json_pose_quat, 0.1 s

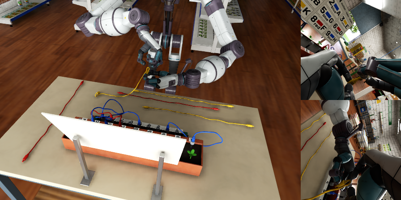R 696 -3 275, 62 -17 -77, 26 97 0, 12, tips 24 36 133, 26 81 135, 8 55 93. L 697 -10 228, -26 -97 0, -97 26 1, 0, tips 22 -45 132, 27 -70 136, 9 -56 78. Base. Camera 1590 176 861, -74 -13 -66, -20 98 4
{"right": {"position": [0.696, -0.003, 0.275], "rotation": [0.337, 0.124, 0.932, -0.045], "gripper": 0.012, "thumb": [0.024, 0.036, 0.133], "index": [0.026, 0.081, 0.135], "middle": [0.008, 0.055, 0.093]}, "left": {"position": [0.697, -0.010, 0.228], "rotation": [0.561, 0.434, -0.560, 0.429], "gripper": 0.000, "thumb": [0.022, -0.045, 0.132], "index": [0.027, -0.070, 0.136], "middle": [0.009, -0.056, 0.078]}, "base": [0.000, 0.000, 0.000]}

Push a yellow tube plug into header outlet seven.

{"right": {"index": [0.025, 0.082, 0.135]}, "left": {"thumb": [0.025, -0.057, 0.127], "index": [0.029, -0.058, 0.129]}}
